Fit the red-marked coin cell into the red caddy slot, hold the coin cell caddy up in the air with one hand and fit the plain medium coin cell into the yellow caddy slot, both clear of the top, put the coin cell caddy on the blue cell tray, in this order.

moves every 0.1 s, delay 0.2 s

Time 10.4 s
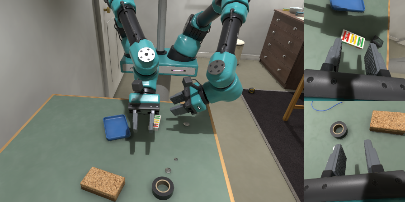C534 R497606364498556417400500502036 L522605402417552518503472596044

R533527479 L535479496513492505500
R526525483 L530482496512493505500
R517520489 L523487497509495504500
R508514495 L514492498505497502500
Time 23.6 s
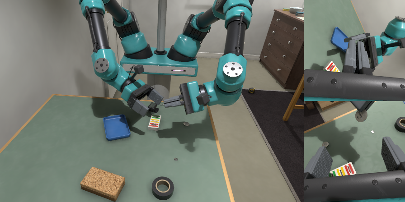C534 R504606398578539451451490413093 L511592386403525493477428566002

R501520517506487507500 L501502510491501497500
R501517516506488506500 L501502506494500498500
R501514512505491504500 L500500503
R501508507503495503500 L500500501
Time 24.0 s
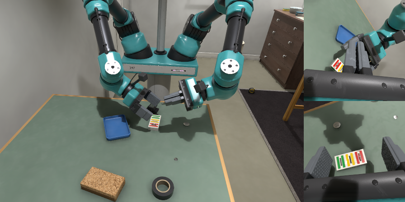C534 R504615406582551473471496404093 L512593391405528489474443578002

R500504504501497502500
hold
hold
hold
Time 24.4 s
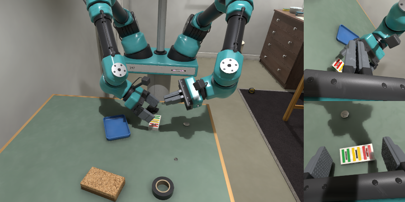C534 R505619410581556484481500402093 L512593392405528488474445579002

R501504500
R501509500
R500515501500499499500
R500519501
R500519500500499500500
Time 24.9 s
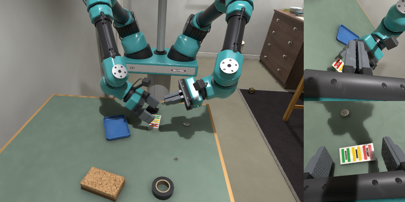C534 R505621410581556484481500402093 L512593392405528488474445579002

R500515500
R500511500
R500507500
hold
